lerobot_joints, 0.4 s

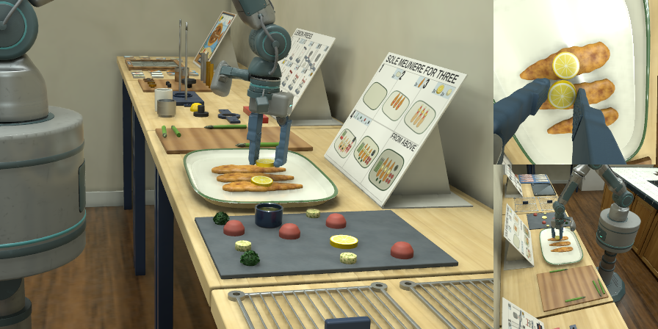R joints -1 42 109 4 33 -56, 535 17 58, -6 4 -100, -80 60 7, 42. Torso joints 261. Base. Camera 62 -1434 430, 29 93 -25, 96 -29 3
{"j1.pos": -0.7, "j2.pos": 41.5, "j3.pos": 109.1, "j4.pos": 4.5, "j5.pos": 32.8, "j6.pos": -56.1, "grip.pos": 46, "t1.pos": 260.7, "forward.pos": 0.0, "left.pos": 0.0, "turn_left.pos": 0.0}

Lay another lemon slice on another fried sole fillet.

{"j1.pos": -4.3, "j2.pos": 43.6, "j3.pos": 110.9, "j4.pos": 6.5, "j5.pos": 29.0, "j6.pos": -54.5, "grip.pos": 41, "t1.pos": 260.7, "forward.pos": 0.0, "left.pos": 0.0, "turn_left.pos": 0.0}
